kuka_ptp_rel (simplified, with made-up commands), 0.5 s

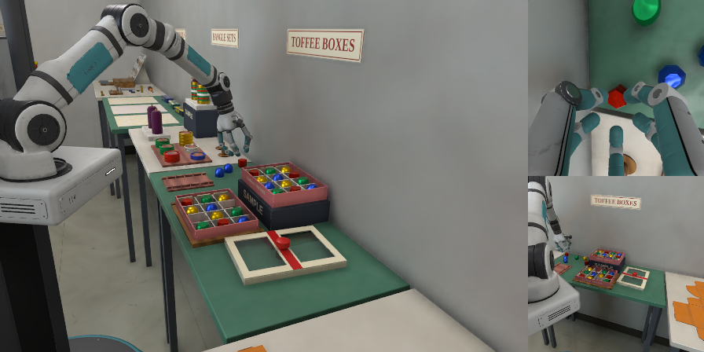R joints -62 47 75 -18 48 -84, 443 590 67, 30 6 -95, -88 40 -25, 42, tips 0 -29 147, 27 -9 147, 17 24 147, -17 23 147, -27 -9 147. Torso joints 605. Base. Camera 631 -783 473, -6 94 -34, 100 8 3

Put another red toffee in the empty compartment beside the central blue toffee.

PTP_REL {A1 0.71, A2 3.64, A3 -1.35, A4 -0.17, A5 -2.88, A6 -0.40}
GRIP(42.1)
